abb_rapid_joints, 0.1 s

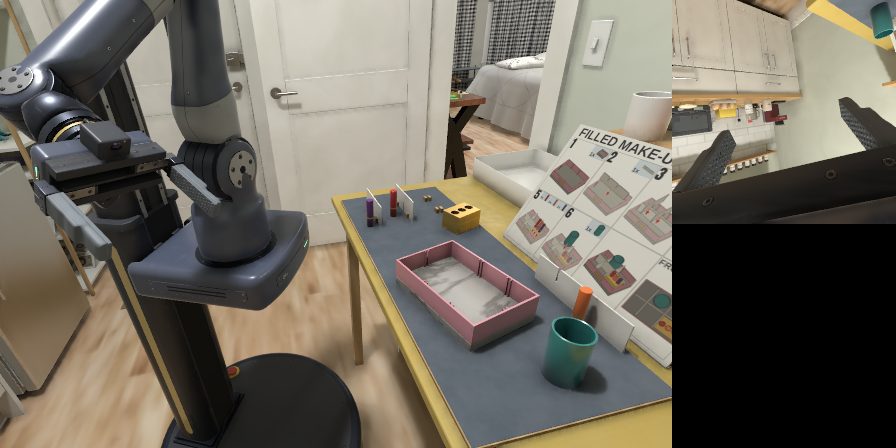R joints 105 0 123 69 71 54, 186 -300 1118, 83 -32 -46, 29 95 -12, 110. Torso joints 510. Base. Camera 446 -566 1278, -25 84 -48, 97 25 -7
MoveAbsJ [104.6,0.2,122.8,69.3,70.7,54.5], vmax, fine, tool0;
g_MoveTo 110.0;
Set_torso [509.5];
Set_base [0.0,0.0,0.0];

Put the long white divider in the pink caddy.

MoveAbsJ [104.8,0.1,122.8,69.2,70.8,54.3], vmax, fine, tool0;
Set_base [15.2,-25.4,0.0];
